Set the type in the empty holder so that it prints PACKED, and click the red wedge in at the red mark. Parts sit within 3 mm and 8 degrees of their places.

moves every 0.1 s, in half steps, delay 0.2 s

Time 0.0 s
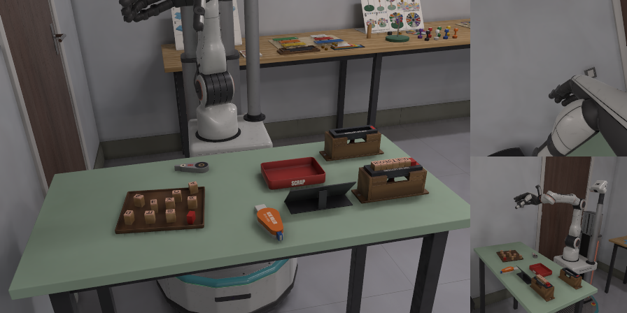C527 R460532490466549420407473523136t521485675i530648677m506649678r482650673l460647646e474529631

hold
Ri499500500m500498500
Ri497500500m500473498r500485502l500497502
Ri494500500m501437479r501441491l502469509
Ri493500499m502423446r502416458l509424494
Rm503445439r503429424l510414454
Rm502477457r501468434l507445436
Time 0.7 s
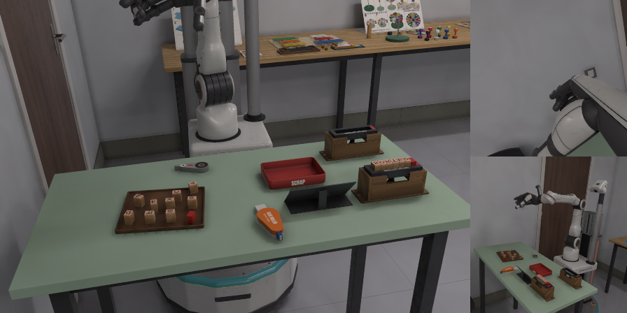C527 R460532490466549420406473523118t521485675i525648677m506600666r483608670l461627654e474529631

Rr501494465l501486451
R498500500m500498491l501501481
Ri499501500m500500493r501500497l501501491
R498506502t500506501i499496500
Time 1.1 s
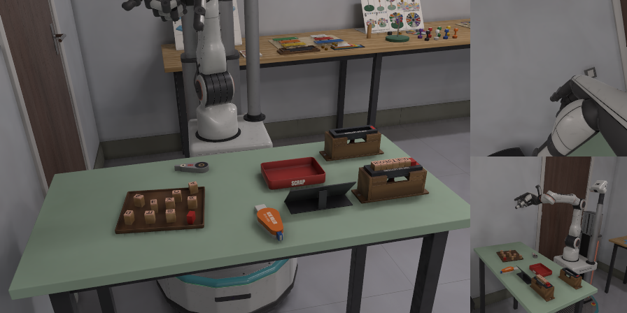C527 R460532490466549420406473523097t521484675i522643678m509562612r485557596l469555591e474529631

R496514506504500498500t500511501i500490500
R494532510508500494500t500513501i500488500
R490552516512500490500t500513500i500489500
R486574520516500488500t500512500i500488500
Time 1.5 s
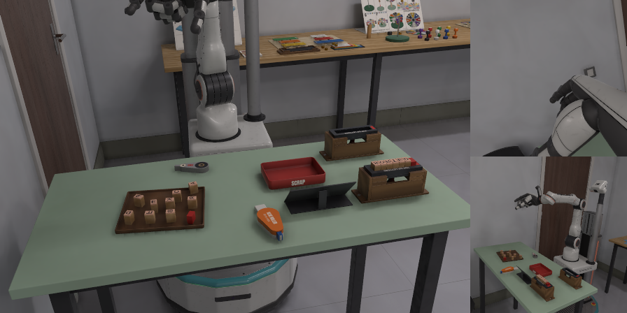C527 R459535490467551421406473522084t522493676i521635678m509562605r486557593l470555585e474529631

R484586524520498486500t500512500i500488500
R484596526522498484500t500513500i500489500
R484594526522500484500t500512500i500488500
R484596524522502484500t500511500i500488500
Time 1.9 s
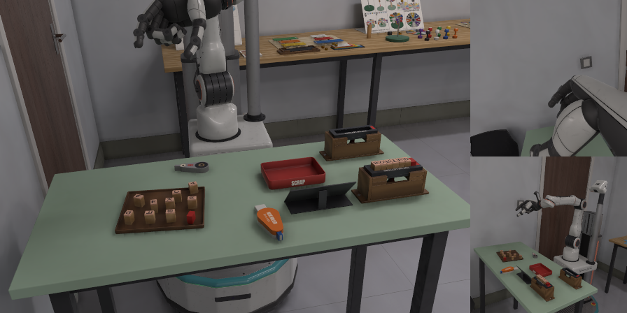C527 R457553495473563427404480518061t522508677i521620678m509562605r486557593l470555585e472529635

R484594524522502486500t500510500i500488500
R484596524522500486500t500510500i500488500
R484596524522500486500t500510500i500494500
R484596526522500486500t500510500i500495500
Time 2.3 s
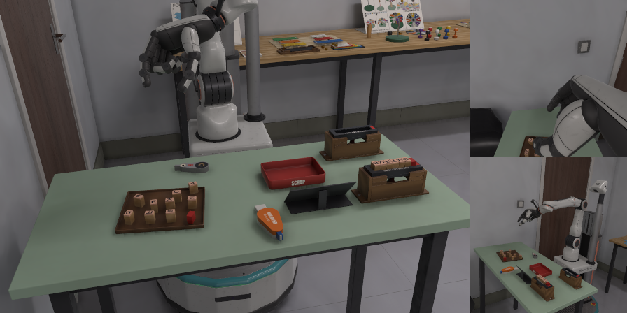C527 R454575500480577439402488516040t522522677i521606678m509562605r486557593l470555585e473529638

R486596524522500486500t500503500i500493499
R486584520520502486500t501515497i502479496m500500497r500501497l500501497
R486570518518500488500t500502500i500499500m500500501r500501500l500501500
R490552514514500492500t501512498i501493498m500500499r500501499l500500499
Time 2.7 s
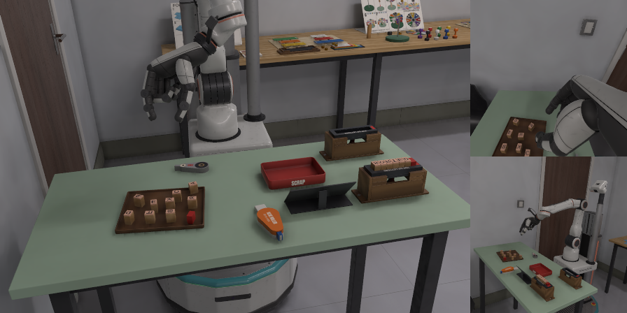C527 R451597506489587452401496515026t522532677i522597678m509562605r486557593l470555585e474529637

R494532510508500496500t499495502i498511502m500500502r500500502l500500501
R498516506504500498500t499496501
Rl501500501
R498500500
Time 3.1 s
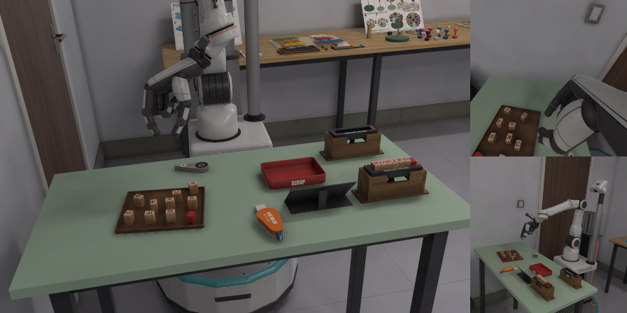C527 R450608509494591459401500515018t522538676i522593677m509562605r486557593l469556584e475529635

Ri500501500
hold
R498502498
R494506494500502500500
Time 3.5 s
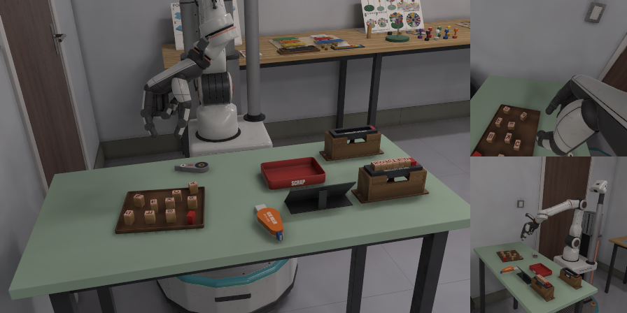C527 R449608509494591460401500515024t521534677i522598678m509562606r486557594l470555585e475529635

R488516486500506500500
R482526478500508500500
R476534470500510500500
R470540462500512500500
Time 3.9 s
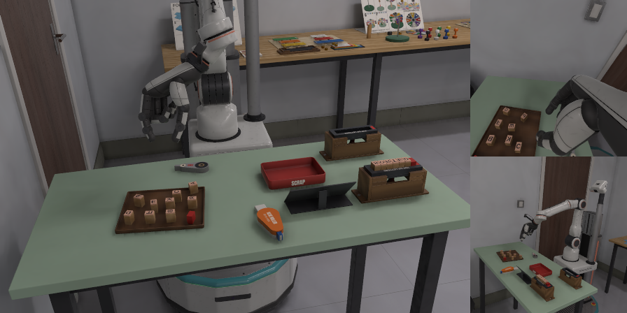C527 R448611507493591460402500518025t521534677i522598678m509562606r486557594l470555585e475529632

R468544458500514500500
R468546458500514500500
R466546460500512502500
R468544462500512502500
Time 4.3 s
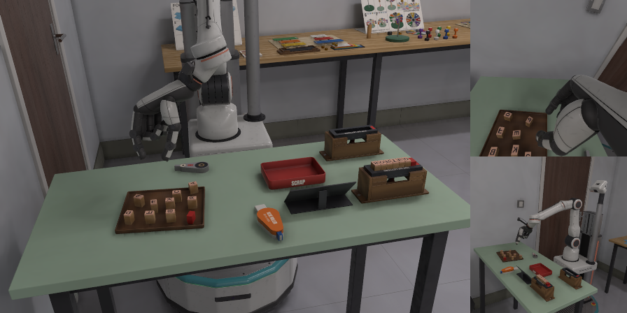C527 R441620498490592462404500527025t521534677i522599678m509562606r486557594l470555585e476529618

R474540468500512500500
R480534474500510500500
R484524482498506502500
R490516492
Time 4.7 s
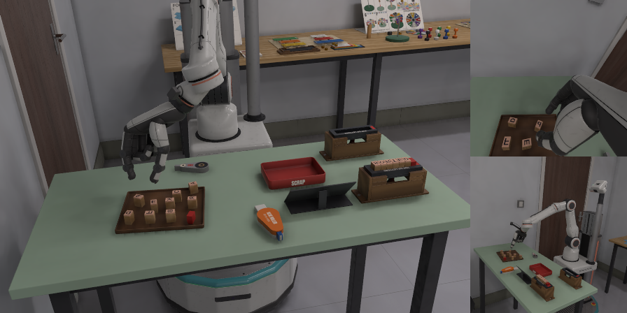C527 R435630490486592464407500536025t521534677i522599678m509562606r486557594l470555585e476531602

R496510498
R498504500500500500500
hold
hold
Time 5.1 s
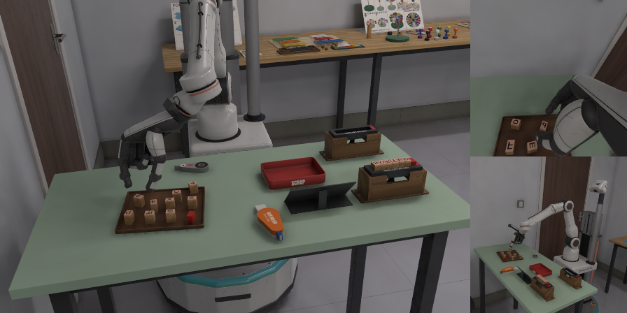C527 R433634488485592463407499537025t521534677i522599678m509562606r486557594l470555585e476533597

hold
hold
hold
R500496502
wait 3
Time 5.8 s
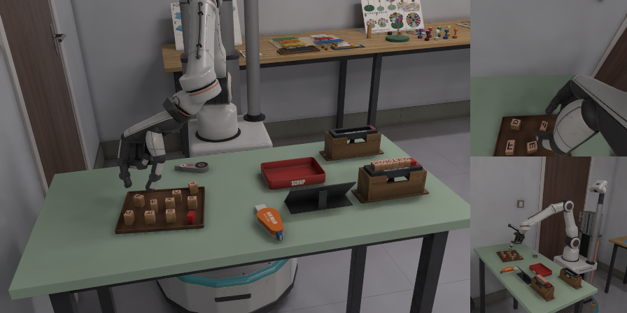C527 R433633488485592464407499537025t521534677i522599678m509562606r486557594l470555585e476533597

R494508506
R488518508
R486522510498500500500
R486522508
R488522508
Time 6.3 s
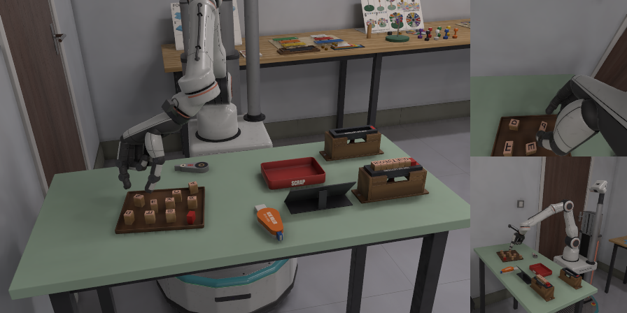C527 R431635489485592464407499537025t521534677i522599678m509562606r486557594l470555585e476533597

R492520504
R496516504
R500510502
R500506502
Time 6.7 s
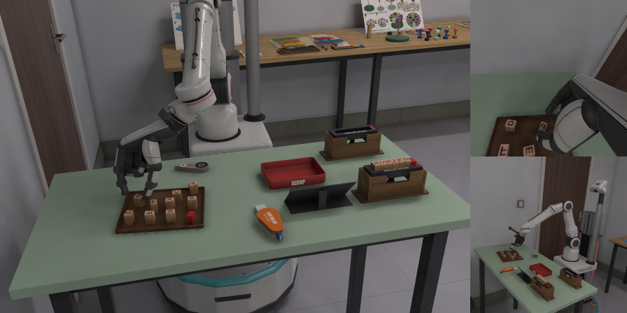C527 R429640490485592463407500537025t521534677i522599678m509562606r486557594l470555585e475533596

hold
hold
hold
R502498500t500506500i499495500
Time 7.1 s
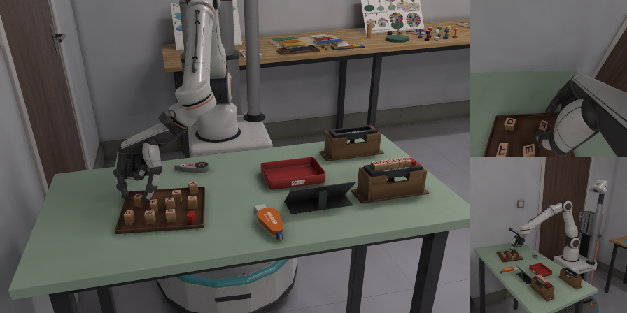C527 R429642490485592463407500537025t521534677i522599678m509562606r486557594l470555585e475534595

R504498500
R504498500i500494500
R504500500t500505500i500494500
R504500498t500504500i501494500
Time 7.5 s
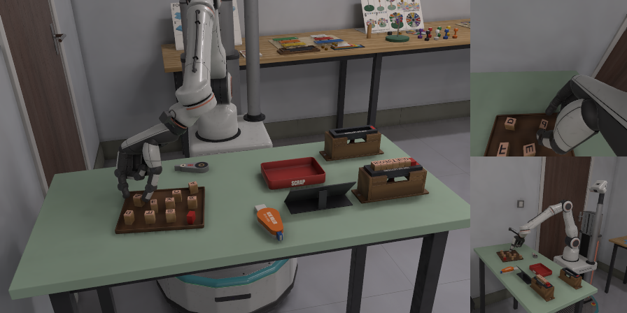C527 R429642490485592463407500537019t521538677i521595678m509562605r486557594l470555585e475534595

R504498498t500504500i501494500
R504498500t500504500i501494500
R504500500t500505500i500494500
Rt500505500i500494500
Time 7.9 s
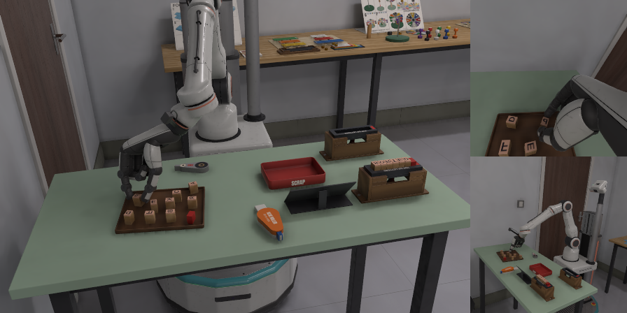C527 R430642489485592463407500537010t521543677i522589678m509562605r486557594l470555585e475534594

Rt500503499i500496499
Rt501509497i502491496m500500496r500500497l500500497
R500496500t501514495i502486494m500499495r500500496l501500496
R500488502t501516495i502486495m500500495r500500496
